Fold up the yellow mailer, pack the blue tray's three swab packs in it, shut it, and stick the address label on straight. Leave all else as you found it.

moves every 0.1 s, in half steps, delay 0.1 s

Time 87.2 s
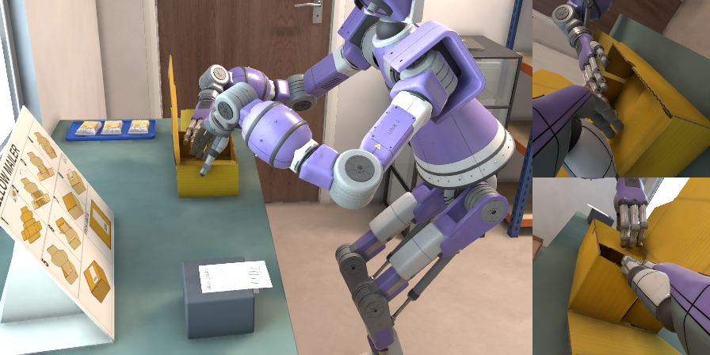C526 R465659627503594465479466408029t552605574i526643597m504653602r483644598e529640697 L467644569457590496511501401071t515498623i521411623m504413626r488412621e546624513

Rt501498503 L497526500500500506500t500497501i500504501
Rt499498503 L496524499500502506500t500494501i500506503m500503500r500503500
L497520497500502506500t500495500m500504500r500504500
Rr497496505 L497518494500502506500t500495500i500503502m500504500r500504500
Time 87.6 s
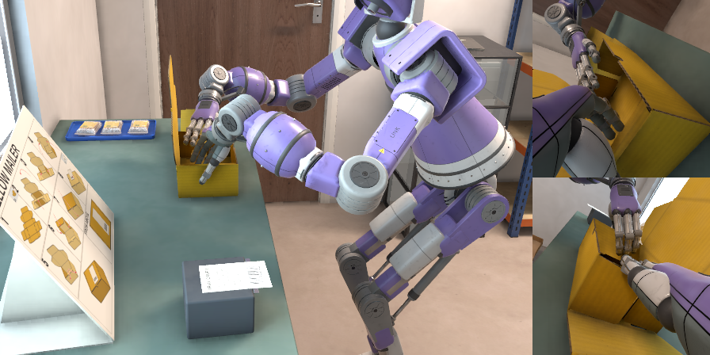C526 R465659627503594465479466408029t552605574i526643597m504653602r483644598e529640697 L467649569453588497510502401063t515493624i521414624m504415625r488415621e549627513

Rt502497503 L497516494501502504500t500495500m500504500r500505500
Rt502498504r497496505 L496516496501500504500t500495500m500504500
Rt499499503 L497516494501500504500t500495500m500504500r500504500
Rt501498503 L497518494501500504500t500496500m500504500r500504500
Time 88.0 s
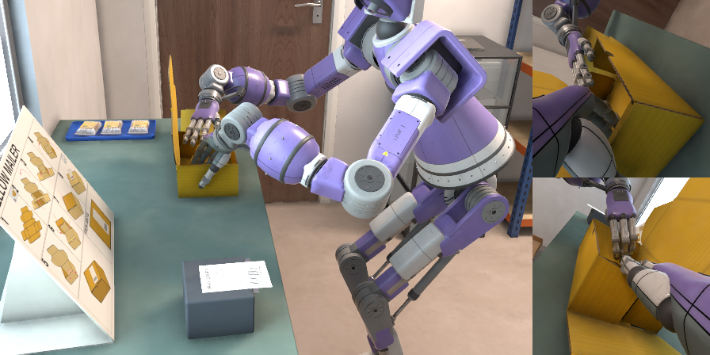C526 R464658627502594465479466408029t554604574i526643597m504653602r482646596e529640697 L466651569449586498510503401054t515487624i521415625m504421625r488420621e552629512

Rt498499503r498495506 L497518494501502504500t500496500m500504500r500504500
L497514494501502504500t500496500m500499500r500504500
L497512494t500496500m500499500r500504500
Rt498499503 L497510494t500496500r500504500
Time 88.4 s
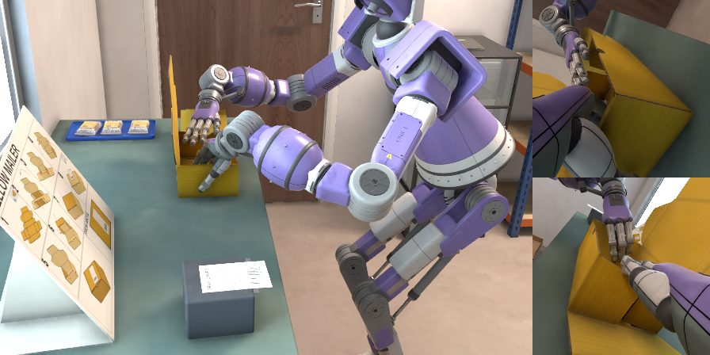C526 R465658627502594465479466408029t553605574i526643597m504653602r482647595e529640697 L467654567446584500508505400048t515482624i521415625m504422625r488425621e554631512

Rr498493507 L497510494501500501500t500497500r500504500
Rr498493508 L497510494t500497500r500503500
Rt497499503r498493508 L499510496499500501500t500497500r500501500
Rr498493507 L499506496t500497500r500499500
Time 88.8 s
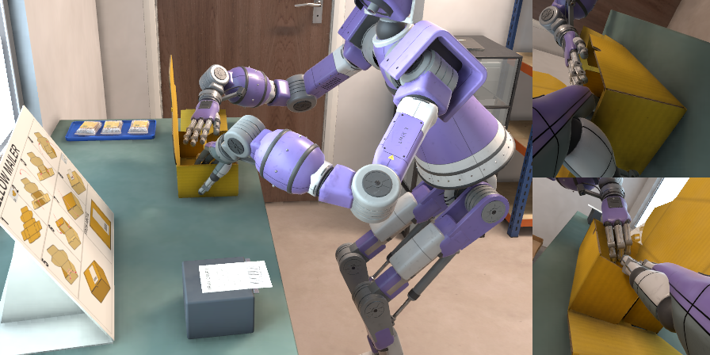C526 R465659627502594465479466408028t553605574i526643597m504653602r482645597e529640697 L467655566446584501508506401045t516478624i521416625m504421625r488429622e556631511

Rt498498503 Lt499497500
L499504499499498499500t499497500
Rt499499503r498494506 L499504499496498499500t500497500
Rt500499503 L499504499t500497500
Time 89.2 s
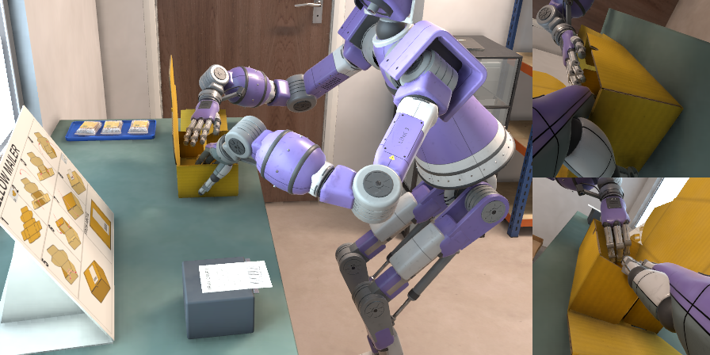C526 R465659627502594465479466408028t551605574i526643597m504653602r482642600e529640697 L467656566445584499509505401041t515475624i521416625m504421625r487427622e556631511

L499504499497498500500t500495500
Rt497499503r498495505 L499504499496498499500t500497500
Rt498499503r498496505 L499502499496496499500t500496500
Rt498499503 L499502501496496499500
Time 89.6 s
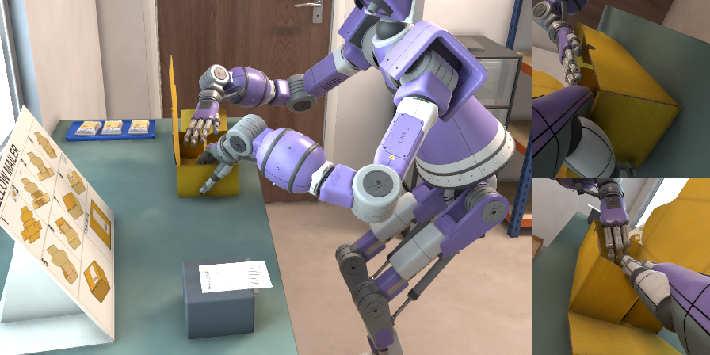C526 R465659627502594465479466408028t552605574i526643597m504653602r482642600e529640697 L467656566446584496510502401037t515470624i521416625m504421625r487427622e556631511

Rt498499503r498497504 L499502501496498499500
Rr498496504 L499502501496498499500t501494498i500505500m500503500r500497500
Rt498498503 L497502500494496500500t502482493i500512499m500506498
Rr499495505 Lt503472488i499518498m500510498
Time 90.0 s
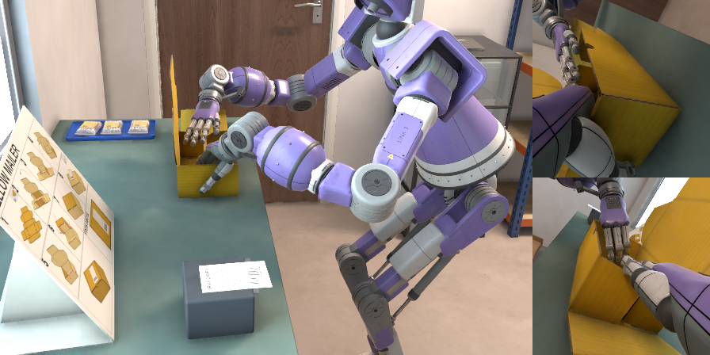C526 R465659627502594465479466408028t553605574i526643597m504653602r482645598e529640697 L467656566446584492513498401033t515468624i521418625m504422625r487426622e556631511

Li499514498r500501500
Rt499499503 Lt504475489i500512498m500507499r500505499
Rr498496505 Li500512498
L499498504508500500500r500504499
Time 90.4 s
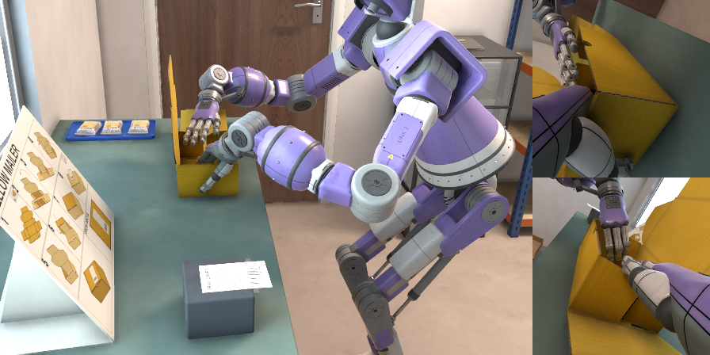C526 R465659626503594465479466408028t552605574i526643597m504653602r483644598e529640697 L467656565446584490514497401023t515464623i521424625m504427624r487428621e556630511

L499498501517500500500t504475489m501507498r500503500
L499498501521500501500
L499498501523502503500m500507498r500501500
L499496501524502504500r501500500
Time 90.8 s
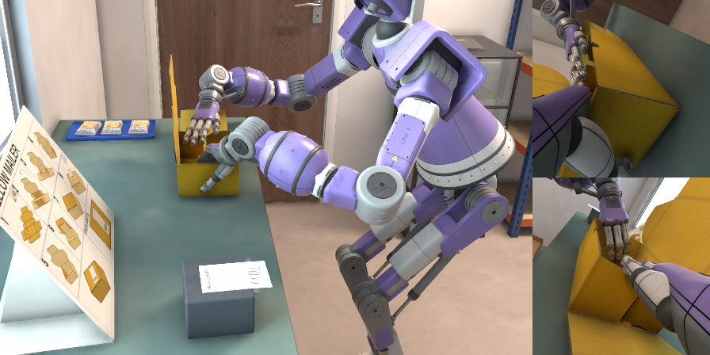C526 R465659627502594465479466408028t552605574i526643597m504653602r482646596e529640697 L467656565446584499514508401021t514463622i521426625m504427625r487429621e558631510

L496496501524500504500r500501500
Rr498494507 L497496500524500504500r500502500
L497496500524500504500i499508498r500503499
Rt498498503r498493507 L496498501517500503500
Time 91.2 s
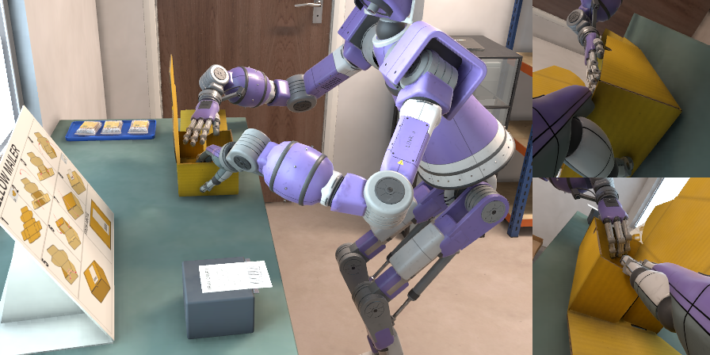C526 R465659627502594465479466408028t552605574i526643597m504653602r482646596e529640697 L468655565444582513513524404020t514463623i521428625m504428625r488428622e562634510

Rr498494507 Lt505476490r500504499
Rt498499503r498494507 L497496503i500507499r500506499
hold
Lt506476490
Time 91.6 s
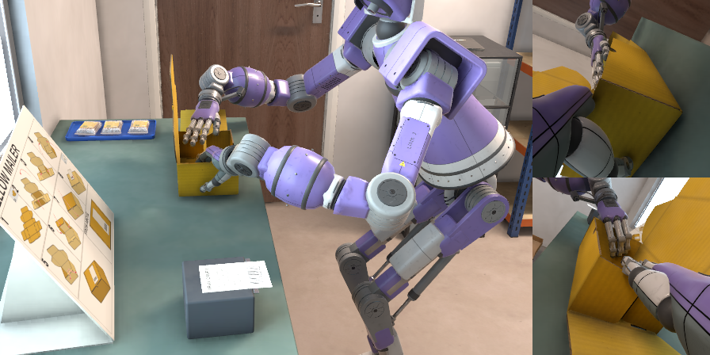C526 R465659627502594465479466408028t551605575i526643597m504653602r482646596e529640697 L468655565444581516513528405020t514463623i521428625m504427625r488427622e563635510

Rt499499502 Lr500505498
Rr498492508
L497498506496500501500
Rt498499502r498494506 L496498507489500500500r500506499
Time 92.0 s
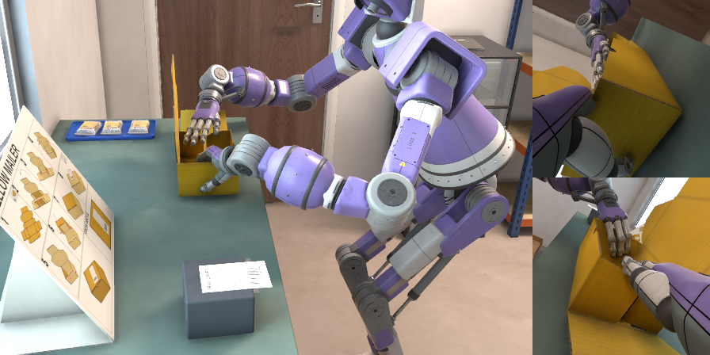C526 R465659627502593465479466408028t551605574i526643597m504653602r483644599e529640697 L468655564444581516513528405020t514462623i521428625m504427625r488427621e563635510

Rt497499502 L496498510484500499500t505477490
L496500510482500499500
Rt498499503 L496502510482500499500r500503499
Rr498496504 L496502510482500499500r500500499
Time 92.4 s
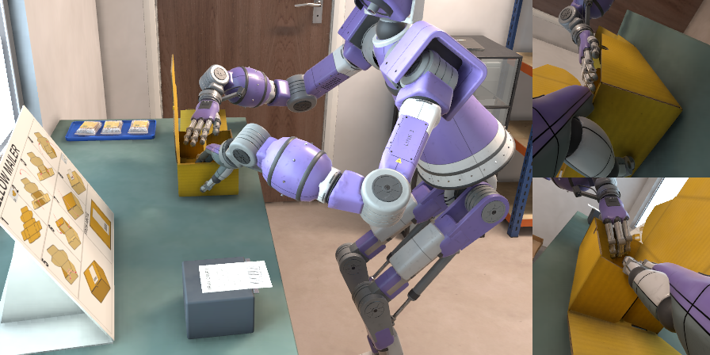C526 R465659626502594465479466408028t549605574i526643597m504653602r483644599e529640697 L467655565445583505513515402019t516463623i521428625m504429624r487430621e560632510

L497502511482500499500t504473488i500509498m500508498r500504499
L497502511483500497500t503473488r500503500
Rt498499503 L497500509494500497500r500502500
L496500504508500500500t502471487m501505499r500501500
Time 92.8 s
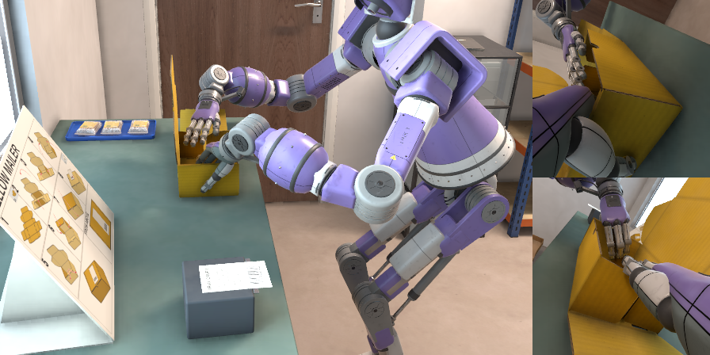C526 R465659626503594465479466408028t550605574i526643597m504653602r483643599e529640697 L467655565446584495513503401019t517464624i521429624m504431624r487433620e557631510

L497500503517500503500
L499498501520500503500
L499498501521500501500
L496498501521500501500
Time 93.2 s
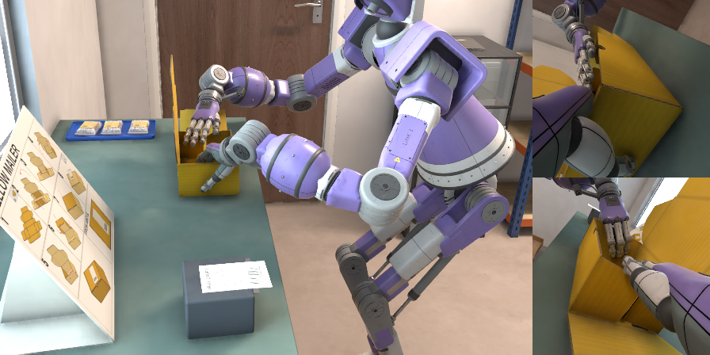C526 R465659627503594465479466408028t551605574i526643597m504653602r482643599e529640697 L468655565445583505513514402019t516463624i521429624m504430624r487431621e559632510

R500530503 L496500501523500503500t503473488m500507498r501504499
Rr498497504 L496498501521500504500
L497498503516500504500m500508497
Rr498497504 Li499507499
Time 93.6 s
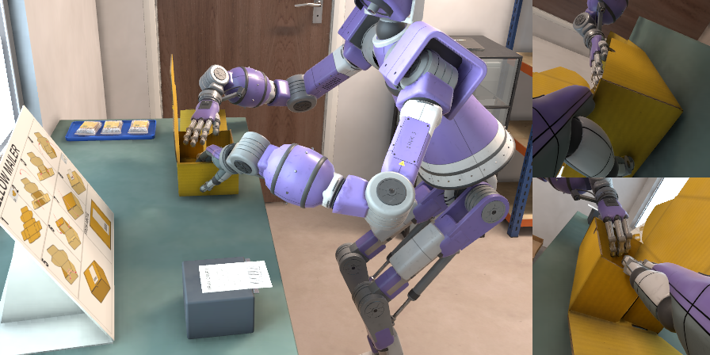C526 R465659627503594465479466408027t551606574i526643597m504653602r482645597e529640697 L468655565444581516513527405018t515462623i521430624m504429625r488429621e562634510

L496498504
L496498504503500500500
Lr500507498
Lt504475489
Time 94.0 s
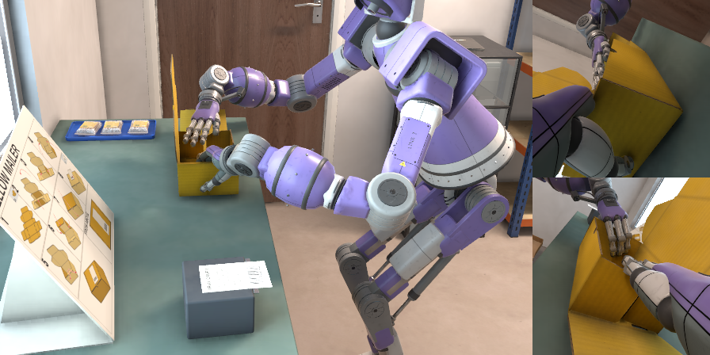C526 R465659627502593465479466408027t551606574i526643597m504653602r482647595e529640697 L468655565444581517513528405018t515462623i521430625m504429625r488429622e563634510

Lt504478491i500505498m500507497r500506499
Rr499494507 Lt501491497i500502499m500503499r500502499
Rt498499504 Lt500501500i500499500m500499500r500499500
Rr499493508 Lt500501500m500499500r500499500
Rt499497504 Lt500501500i500498501m500498500r500498500
Rt497498504 Lt500500499i500498500m500497500r500497500
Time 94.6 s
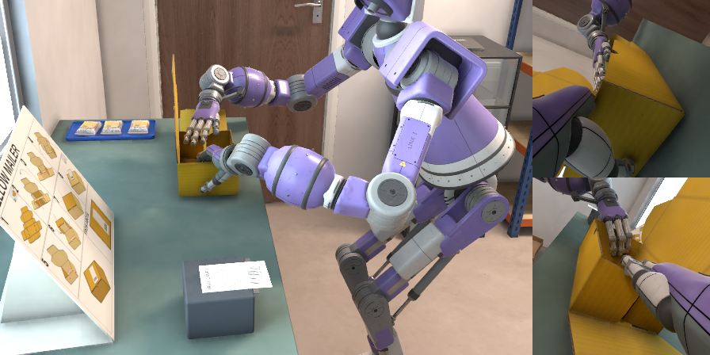C526 R465659627502593464479466408028t552605574i526643597m504653602r482645597e529640697 L468654565444581517513529405023t515466624i521428625m504428625r487427622e563635510

Rt498497504r498494507 Lt500501499i500497500m500496500r500496500
R499530501t499498504 Li500497500r500498500
Rr497494506 Lm500499500r500501500
Rr497492508 Lr500503500
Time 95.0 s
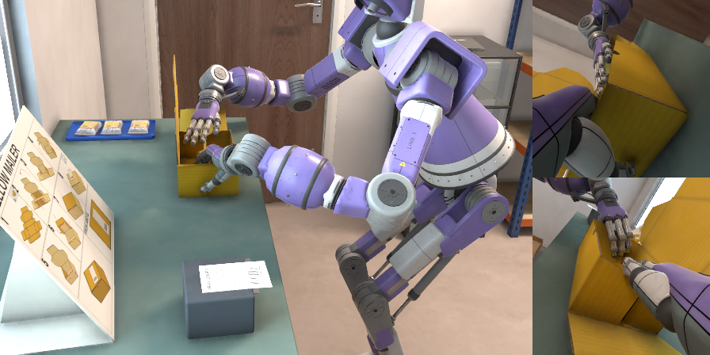C526 R465658627502593464479466408028t550605575i526643597m504653602r483646597e529640697 L468654565443580518513530405030t515469624i521423625m504423625r487424622e563635510

Lr500504500
Rt499498503r497495505 Lt500498500
Rt500498503r497496504 Li499502499
Rt499499502 Lr501503500
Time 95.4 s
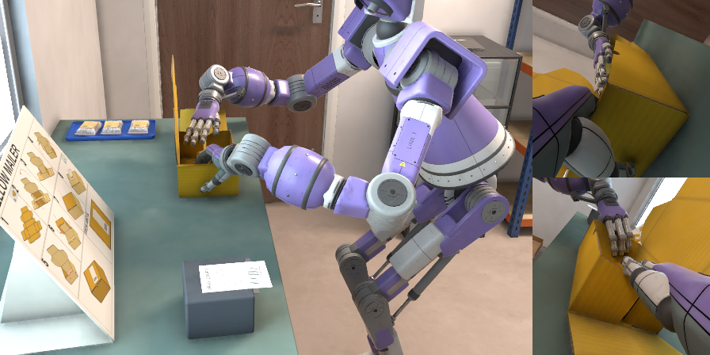C526 R465659627502593465479466408028t551605575i526643597m504653602r482643599e529640697 L468654565443580518513530405030t515469624i521423625m504424625r487426622e563635510

Rr498497504
Lm500502500
Rt498499503r498496504 Lt500498499i500501500m500503500r500503499
Rr498494506 Lm500504500
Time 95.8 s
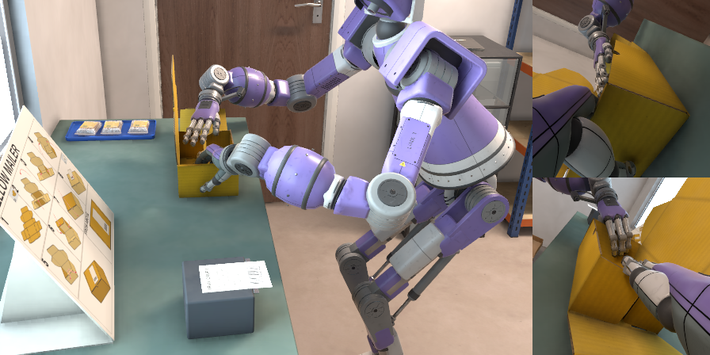C526 R465659627502593465479466408028t551605574i526643597m504653602r482646596e529640697 L468654565443580518513530405029t515468624i520424624m504425625r488427622e563635510

Lr500503499
Lm500503500
Rt499498503r498496505 Li501501501m500503500
Li501503501
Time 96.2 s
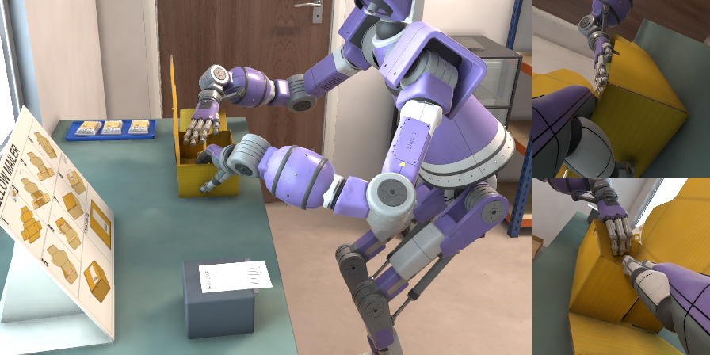C526 R465659627503594465479466408028t551606574i526643597m504653602r482644598e529640697 L467654565443580518513530405027t515468623i520425625m504427625r488428621e563635510

Rt500498503r498496505 Lt500498500i500504500m500503499
Rt500498504 Li500504500
Rt499498504r498494507
Rr498494507 Li500503499
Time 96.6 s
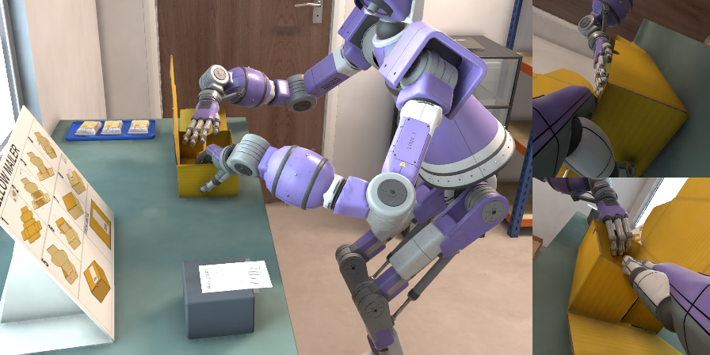C526 R465659627502594465479466408028t551605574i526643597m504653602r482646596e529640697 L467654565443580518513530405024t515468624i521428625m504429625r488429621e563635510

Rt499498503 L497504500
Rr498494506 L497500500
L497494500i500502500
Rr498494506 L497492500t501497499r499504500
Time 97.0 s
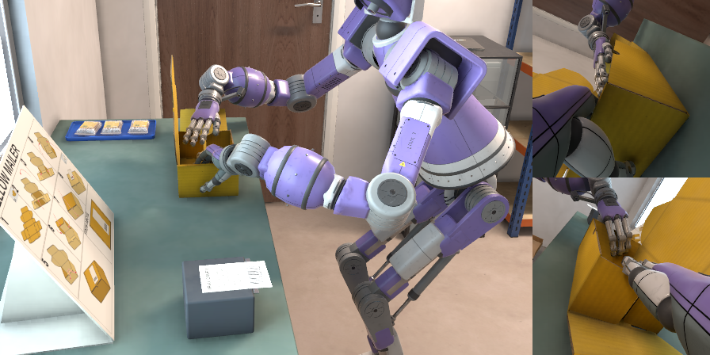C526 R465659627502593465479466408028t550605574i526643597m504653602r482645598e529640697 L468654565443581517513530405023t515468624i521430625m504429625r488430621e563635510

Rr498495506 Lt502489496i500505499m500503499
Rr498494506 Lt502481494i500510498m500505499r500502500
Rr498495506 Lt502479493i500510498m500505499r501503499
Lt503479491i500510497m500505498r501504499
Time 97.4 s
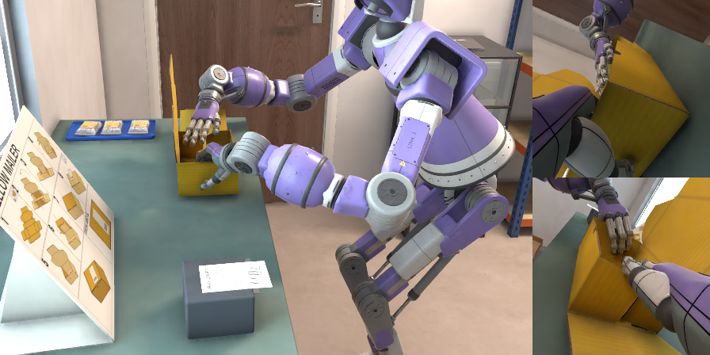C526 R464659627502593465479466408028t551605574i526643597m504653602r482644598e529640697 L467653565443581517513529405018t515465623i521433625m504431624r487431622e563634510

Rt500499503 Lt503476490i499512496m500506498r500505499
hold
Lt503475489i499514496m500508498
Rt498499502
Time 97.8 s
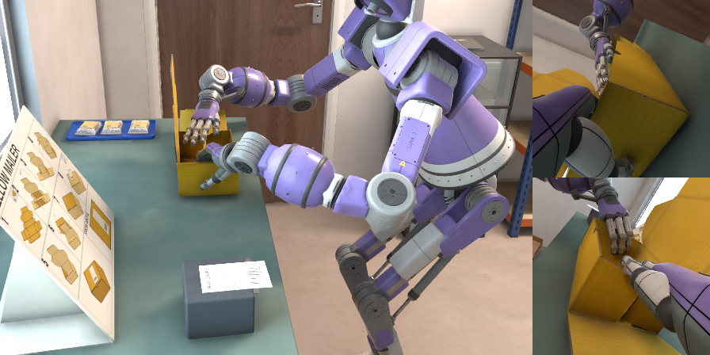C526 R465659626502593464479466408028t552605574i526643597m504653602r482646597e529640697 L467653565443581517513529405017t515465623i521433624m504432624r487431621e563634510

Rt499498503 Lm500507498
Rr499493507 Li500513496r501505499
Rt500498503
hold
Rt499499503
Rr498495505 L496502501499500499500
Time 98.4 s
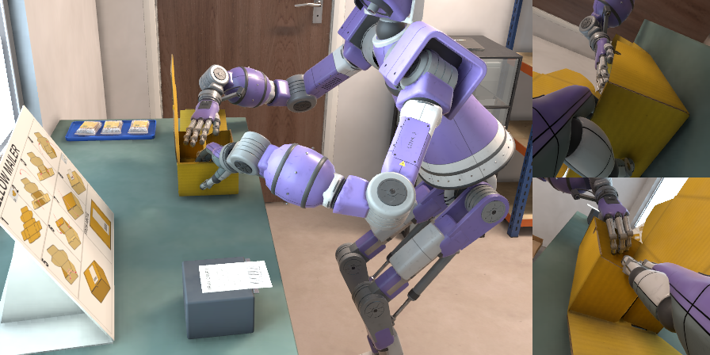C526 R465659627502593465479466408028t551605574i526643597m504653602r483643599e529640697 L467653565443581517513529405017t515465623i521434624m504432624r488432622e563634510

L496502501490500499500
L496502504484500499500
Rt499498503r498495505 L497502506480498497500
L497502506480498497500
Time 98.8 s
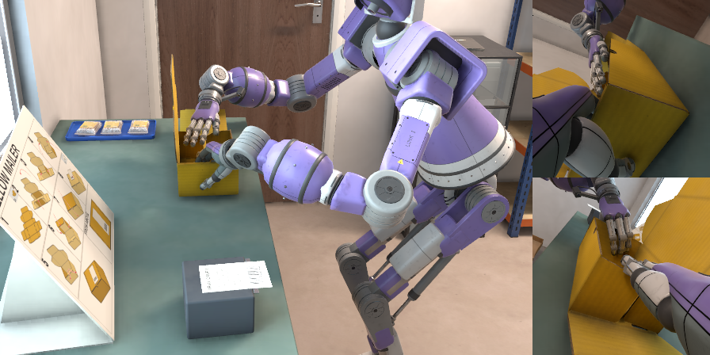C526 R465659627503594465479466408028t552605574i526643597m504653602r483642599e529640697 L467653565444582511513522403016t515465623i521434624m504433624r488433621e561633510

Rr498496505 L497504506480500497500
L497504506482500496500
Rt499498503r497497504 L497504506480500495500
Rr497497504 L497504506484500496500t500473488m500503499
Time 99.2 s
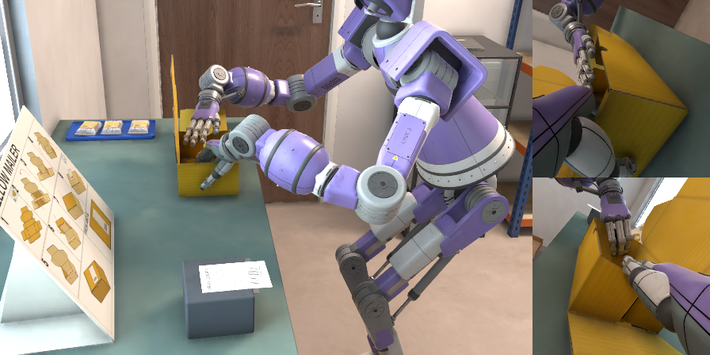C526 R465659626502594465479466408028t551605574i526643597m504653602r483644598e529640697 L467653566445584499513508401016t517466624i521435624m504435623r488436621e558631510

Rt499499503 L497502503499500499500i500511497r499502500
Rt502498503r497496505 L497502500511500500500
Rt500499503r497493507 L499504499518500501500
Rr498493508 L499502499520500503500r500503499
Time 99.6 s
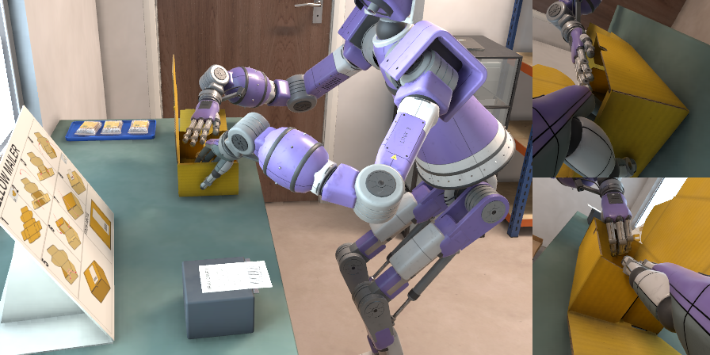C526 R465659626502593465479466408028t551605574i526643597m504653602r482648594e529640697 L467653566445584501513509401016t516466624i521435624m504435623r487436621e557630510

Rr498493507 L499502499520500503500
L497500497520500503500
Rt499498503 L497502497520500503500
Rr498495505 L497502497518500501500
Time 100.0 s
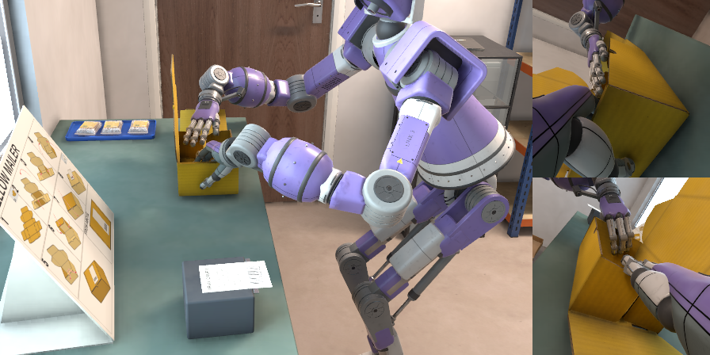C526 R465659627503594465479466408027t552606574i526643597m504653602r482644598e529640697 L467653565444582513513524404016t515465623i521434624m504433624r487434622e561633510

Rr498495506
Rt500498504 Lt501475489r501507498
Rr498495505
Rt499498503r498496505
hold
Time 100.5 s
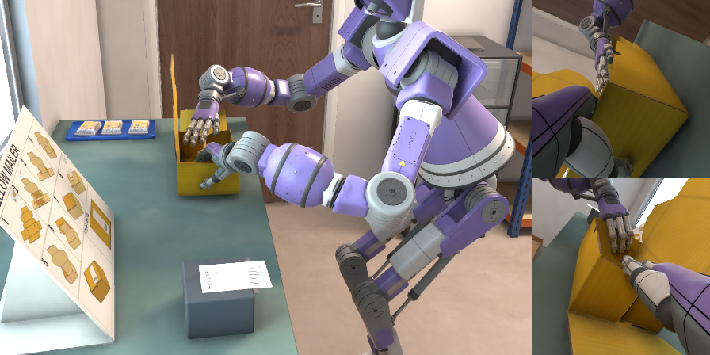C526 R465659627502593465479466408028t552605574i526643597m504653602r482644598e529640697 L467653565443581517513529405016t514464623i521434624m504433624r487433622e562634510

Rt498499503
Rt500498503r498495506
Rr498493507 Lt501484494i500507498m500504499r500505498
Rr498493508 Lt500496499i500502500m500501500r500501500
Lt500501500i500499500m500499500r500499500
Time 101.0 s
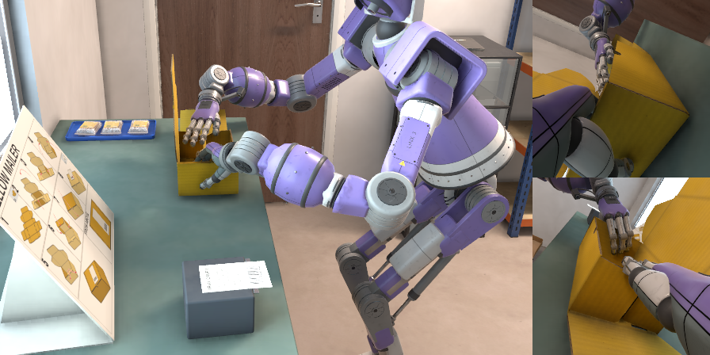C526 R464659627502593465479466408028t550605574i526643597m504653602r482645597e529640697 L467653565443581517513529405016t514465623i521434624m504433624r487432622e562634510

Rr498495506 Lt500501500i500499500m500498500r500498500
Lt500501500i500498500m500498500r500498500
Lt500501500i500498500m500497500r500497500
L497500500t499502500i500497500m500497500r500497500
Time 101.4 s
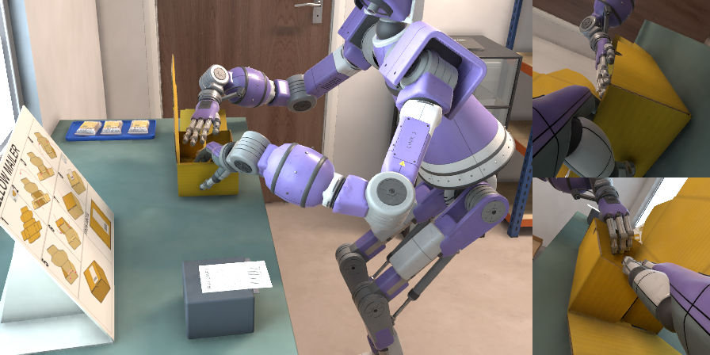C526 R464659627502593465479466408028t550605574i526643597m504653602r482646596e529640697 L467653565443580518513530405023t514469624i521431625m504430625r487430622e562634510

Rr498493507 Lt499502499i500498500
Rt500499503 Li500499499
Lt500500499
Rr498495505
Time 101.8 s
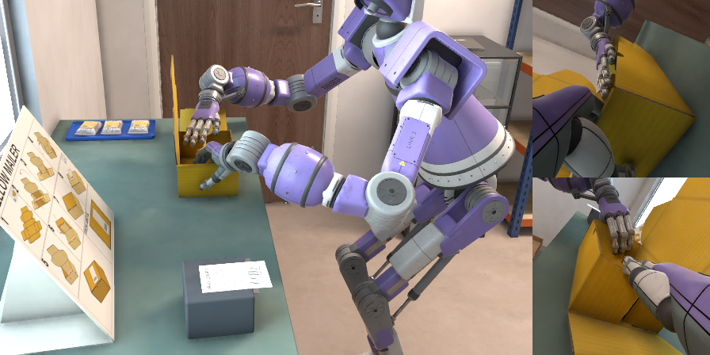C526 R465659627502594465479466408028t551605574i526643597m504653602r483644599e529640697 L467652566443580518513530405028t513471623i521427625m504427625r487427622e562634510

Rt499498503r498495506 Li499502500
hold
Rr498495505
Rt498499503r498495506 Li500503500
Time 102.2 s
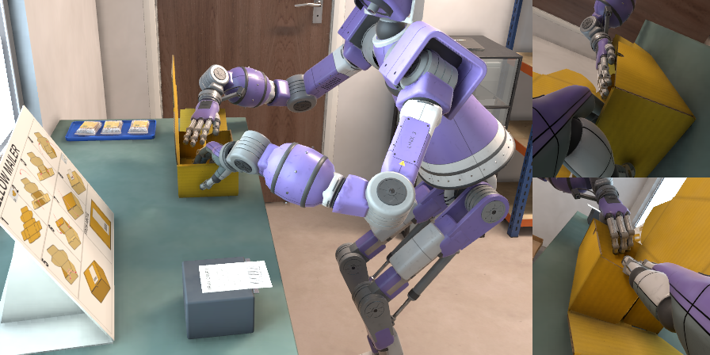C526 R465659627502594465479466408028t550605574i526643597m504653602r483645598e529640697 L467652565443580518513530405028t513470623i521427625m504427625r487427622e562634510

hold
Rr498495505
Rr497495505 Li500503499
Rr497495505 Lm500502499
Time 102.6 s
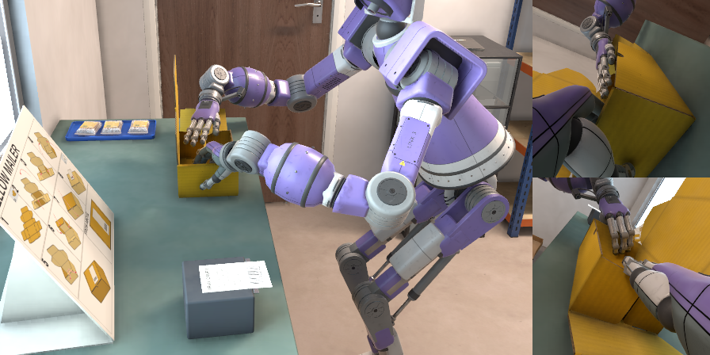C526 R465659627502593465479466408027t550606574i526643597m504653602r483644598e529640697 L467652565443580518513530405028t513470623i521428625m504427625r487427622e562634510

Rr497496505 Li500503499m500503499
Lm500503500
Rt498499503
Rr498495506 Lm500502500
